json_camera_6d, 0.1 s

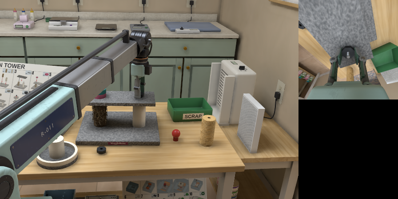R -41 -27 1352, -3 92 40, 35 -36 86, 34. Base. Camera 1405, 3 -92 -39
{"arm": {"position": [-0.041, -0.027, 1.352], "rotation": [-0.936, -0.162, 0.313, 0.351, -0.363, 0.863], "gripper": 0.034}, "base": [0.000, 0.000, 0.000]}

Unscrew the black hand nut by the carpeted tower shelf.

{"arm": {"position": [-0.041, -0.027, 1.351], "rotation": [-0.999, -0.013, -0.043, -0.034, -0.391, 0.920], "gripper": 0.000}, "base": [0.000, 0.000, 0.000]}
